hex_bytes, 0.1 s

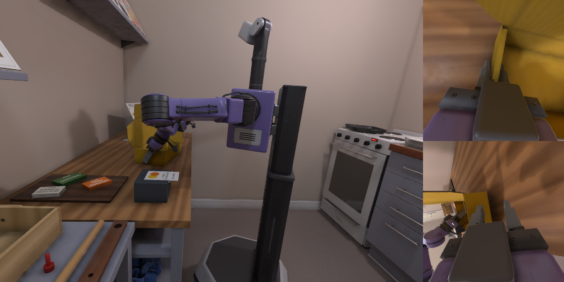R -246 291 1325, -56 63 -54, 12 70 70, 46. L -300 350 967, -51 85 9, 16 0 99, 17. Base. Camera 377, 2 23 97, 100 -7 0

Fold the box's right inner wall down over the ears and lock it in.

79976C8B681B80080183F800800800800800800D22800800800
